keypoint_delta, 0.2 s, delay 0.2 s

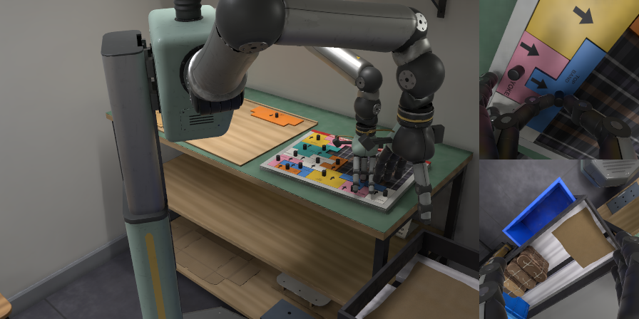R 285 534 821, 0 100 0, -20 0 98, 126, tips 0 -75 145, 23 74 147, 0 74 147, -23 74 147. L 342 832 1381, 0 100 -3, 18 3 98, 7, tips 0 13 144, 23 -78 144, 0 -12 145, -23 -83 144. Base. Camera 873, -2 48 88, 100 5 0

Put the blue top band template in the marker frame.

R500500500500500500500500500i500500500m500500500r500500500 L500502499498499494501500508t500499500i500499500m500501500r500499500 B500500500
